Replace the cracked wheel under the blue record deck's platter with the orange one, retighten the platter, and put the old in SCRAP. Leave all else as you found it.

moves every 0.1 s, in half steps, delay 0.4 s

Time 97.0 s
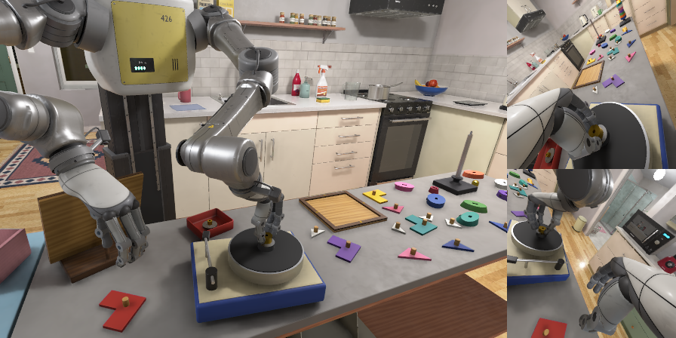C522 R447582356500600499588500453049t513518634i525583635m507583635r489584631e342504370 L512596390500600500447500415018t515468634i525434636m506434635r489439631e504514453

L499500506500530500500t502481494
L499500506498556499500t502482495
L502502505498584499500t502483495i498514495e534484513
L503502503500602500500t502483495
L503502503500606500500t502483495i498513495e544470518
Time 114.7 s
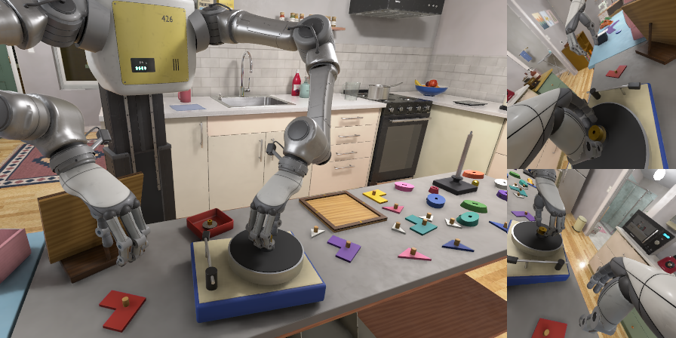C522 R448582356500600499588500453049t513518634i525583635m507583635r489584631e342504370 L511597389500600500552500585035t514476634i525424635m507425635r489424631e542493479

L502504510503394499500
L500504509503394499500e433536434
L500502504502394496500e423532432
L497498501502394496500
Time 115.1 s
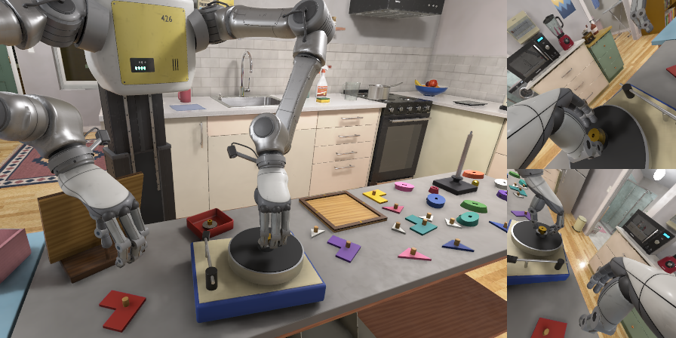C522 R447582355500600500588500453049t513518634i525583635m507583635r489584631e342504370 L511596388499600499484501599035t514475635i525424635m507424635r489424631e538485473

L496500505501394498500e418550443
L499500506501394498500
L499500506501394498500
L498500508503394499500
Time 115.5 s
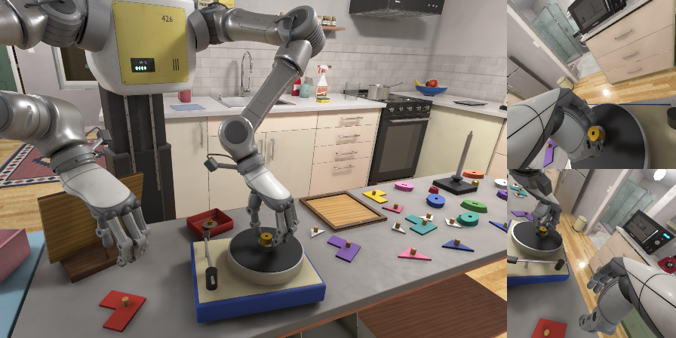C522 R448582356500600499588500453049t513518634i525583635m507583635r489584631e342504370 L512597389499600499413500549034t514475635i525425635m507424635r489424631e529491465

L498500510502394501500e394564458
L495500511500412500500e398564464
L495498511501436498500e402560473
L498500514502462501500
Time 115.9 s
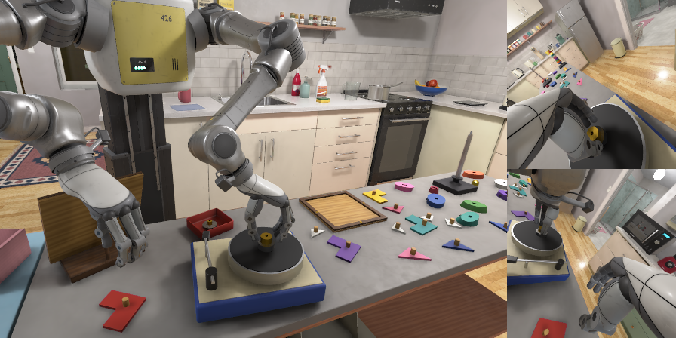C522 R447582356500600499588500453049t513518634i525583635m507583635r489584631e342504370 L512596389500600499404500471034t514475635i525425635m507424635r489424631e517500456

hold
hold
L499498513
L499498513
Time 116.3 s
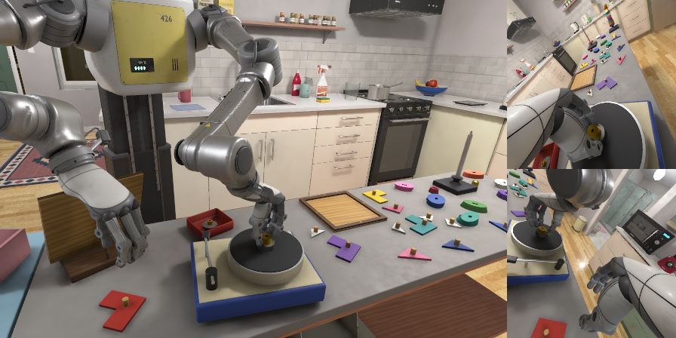C522 R447582355500600500588500453049t513518634i525583635m507583635r489584631e342504370 L512596389500600499438500421034t514475635i525425635m507424635r489424631e504510452

Lt501496500i500503500m500502501r500503500
L499498513t501494500i500505500m500504501r500505500
L499498513500502500500t501494500i500505500m500504500r500505500
Lt501495500i500505500m500506500r500505500
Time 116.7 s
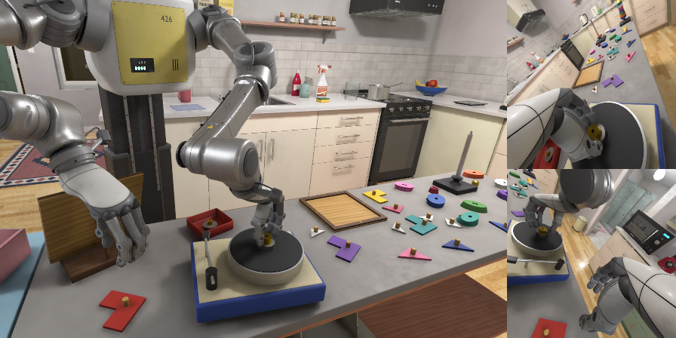C522 R447582356500600499588500453049t513518634i525583635m507583635r489584631e342504370 L512597389500600500447500415034t514475635i525425635m507424635r489424631e502511451

L499498513500504500500t501495500i500505500m500506500r500505500
L499498513498504499500t500500499i500505500m500505500r500505500
L499498511498512499500t500497499i500502499m500501499r500506500
L501500507500532500500t501490497i499505498m500502498
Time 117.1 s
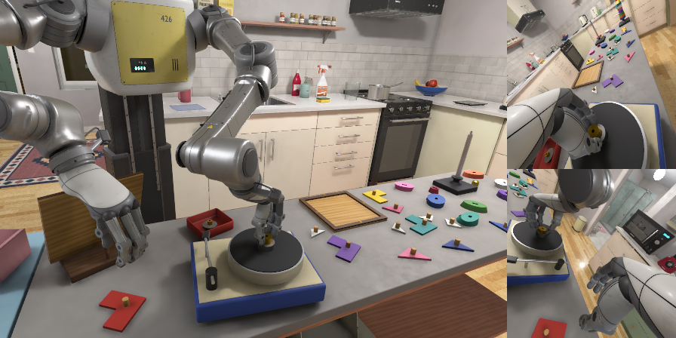C522 R447582355500600500588500453049t513518634i525583635m507583635r489584631e342504370 L512597389500600500446500416024t515469635i525429635m507428635r489428631e503511452

L500500504500556500500t502482495i499507497m500503498
L500498504500580500500t502480494i499510497m500505498
L501500503500598500500t502481494e538472518
L503500503498604499500t501482494m500506498
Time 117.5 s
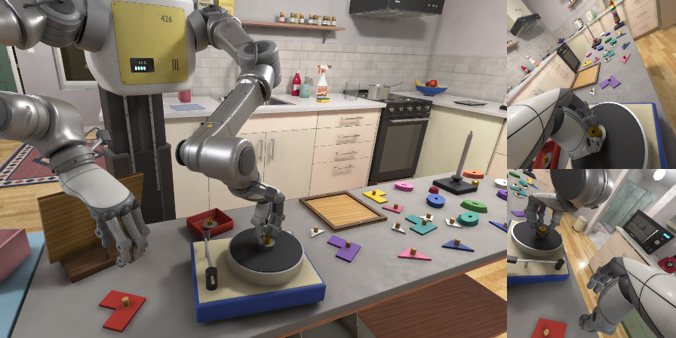C522 R447582356500600500588500453049t513518634i525583635m507583635r489584631e342504370 L512597390500600500442500418021t515469634i525432636m507431636r489434632e505510452

L503498503498604499500t501482494e542466519
L504500502500604500500t501482494
L504500502500604500500t501482494e545474532
L504498502499604502500t502481494
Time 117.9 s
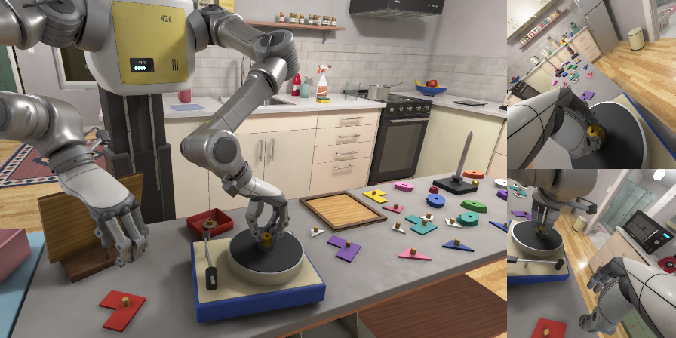C522 R447582356500600500588500453049t513518634i525583635m507583635r489584631e342504370 L512597389500600500404500473019t516467634i525432635m507431635r489437632e516505457

L502500501499604502500t502481494m500504498e541482536
L502500501499606502500t502481494
L502498501499606502500t502481495i499508498m500504499e530490531
L502500501499606502500t502481495
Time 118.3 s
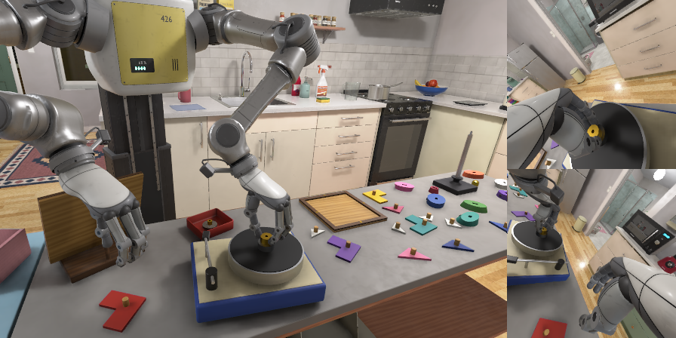C522 R447582356500600500588500453049t513518634i525583635m507583635r489584631e342504370 L511597390501600500413501549019t516467634i525433635m507432635r489437632e529495465

L503500499499606502500t502481494
L502500501499604502500t502480494
L502500501499604502500t502480494
L500500500499604502500t502480494e465530457
